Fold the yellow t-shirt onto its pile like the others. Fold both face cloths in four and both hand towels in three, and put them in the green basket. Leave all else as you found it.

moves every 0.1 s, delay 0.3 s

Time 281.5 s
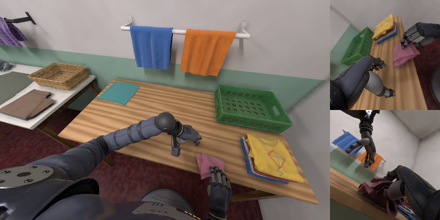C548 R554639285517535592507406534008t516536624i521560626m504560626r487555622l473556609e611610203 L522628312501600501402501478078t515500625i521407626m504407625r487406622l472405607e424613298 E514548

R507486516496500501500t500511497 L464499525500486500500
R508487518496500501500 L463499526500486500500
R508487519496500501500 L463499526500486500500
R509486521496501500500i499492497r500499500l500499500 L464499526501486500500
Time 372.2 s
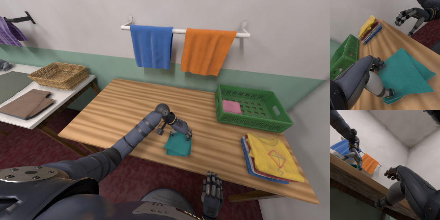C548 R552657279520514597502401513083t515497625i521595626m504595626r487596622l472597606e598622209 L524648330503600503403502526073t515498624i521410625m504410626r487410622l473409609e443622290 E514548

L535501483t500499500
L533501482500501499500
L530500481i500499501
L526501481t501498500
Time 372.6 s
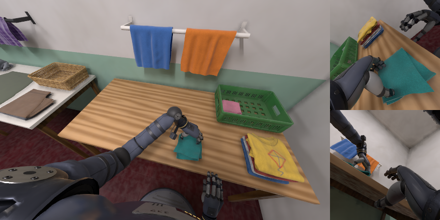C548 R552657279520514597502401513083t515497625i521595626m504595626r487596622l472597606e598621209 L539648324502600503404501526073t515498624i521410625m504410625r487409622l473409609e454622289 E514548

L523501480
L519501479500501500500
L515502479
L510502479m500500501
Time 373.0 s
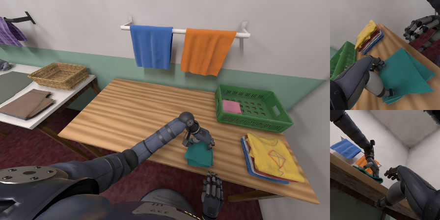C548 R552657279520514597502401513083t515497625i521595626m504595626r487596622l472597606e598621209 L551648316503600503404502527072t515497624i521409626m504409625r487409622l473409609e462622287 E514548

L506501479
L501501479500501500500i500500499
L497502478
L496502478
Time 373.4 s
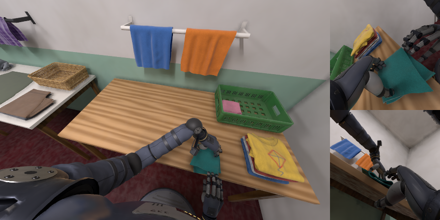C548 R552657279520514597502401513083t515497625i521595626m504595626r487596622l472597606e598621209 L557648306503600503404502528072t515497624i521409626m504409626r487409622l473409609e465624283 E514548

L496502478500501500500
L496502483
L497503489i500501501
L498502495
